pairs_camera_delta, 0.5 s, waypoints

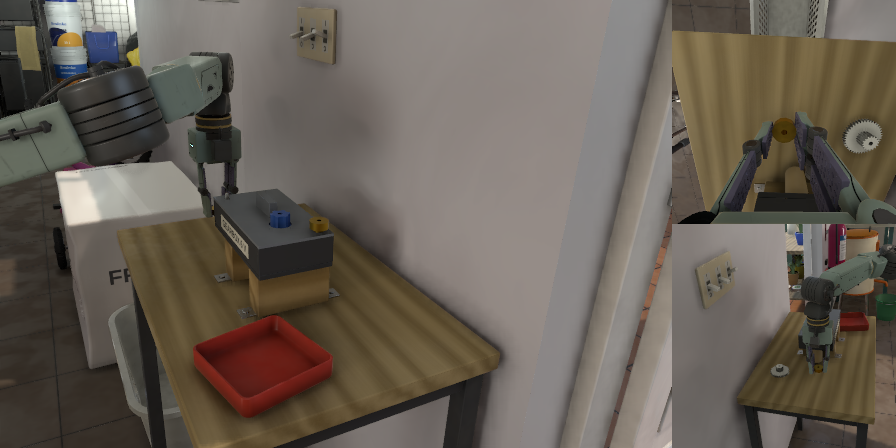R -224 -35 1035, -4 92 38, 87 -16 47, 27. Camera 1214, 3 -93 -38

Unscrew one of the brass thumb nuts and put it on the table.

position x=-2 y=+40 z=+20 rotation rx=-0.7 ry=+17.5 rz=+7.1 grip=-6
